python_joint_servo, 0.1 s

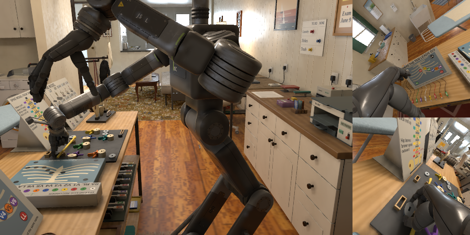R joints 55 20 -70 46 27 -88 129, 548 -323 790, 14 -1 -99, -11 -99 0, 23, tips 15 20 124, 15 73 126, 6 43 68, -10 40 60, -21 40 55. L joints 72 69 -45 113 71 -91 36, 422 351 1176, -1 3 -100, -100 0 1, 96, tips 15 12 123, 21 -106 124, 4 -106 125, -13 -107 122, -28 -104 102. Torso joints 366. Base. Camera 379 1037 1297, -28 -92 -27, -95 30 -2
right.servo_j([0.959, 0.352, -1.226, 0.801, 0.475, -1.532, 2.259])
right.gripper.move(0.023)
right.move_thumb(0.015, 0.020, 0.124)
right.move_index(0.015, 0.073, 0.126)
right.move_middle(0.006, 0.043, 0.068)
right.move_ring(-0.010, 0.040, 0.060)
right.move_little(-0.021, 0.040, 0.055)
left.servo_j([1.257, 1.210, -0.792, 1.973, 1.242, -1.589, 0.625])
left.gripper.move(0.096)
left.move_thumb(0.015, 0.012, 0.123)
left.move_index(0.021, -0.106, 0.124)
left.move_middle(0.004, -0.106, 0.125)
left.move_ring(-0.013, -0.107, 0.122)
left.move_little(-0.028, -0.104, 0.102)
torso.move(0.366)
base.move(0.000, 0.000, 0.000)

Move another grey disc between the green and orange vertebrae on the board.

right.servo_j([0.974, 0.421, -1.239, 0.951, 0.506, -1.623, 2.290])
right.gripper.move(0.008)
right.move_thumb(0.015, 0.028, 0.123)
right.move_index(0.015, 0.064, 0.124)
right.move_middle(0.006, 0.043, 0.065)
right.move_ring(-0.010, 0.041, 0.059)
right.move_little(-0.021, 0.039, 0.053)
left.servo_j([1.257, 1.212, -0.791, 1.974, 1.243, -1.589, 0.625])
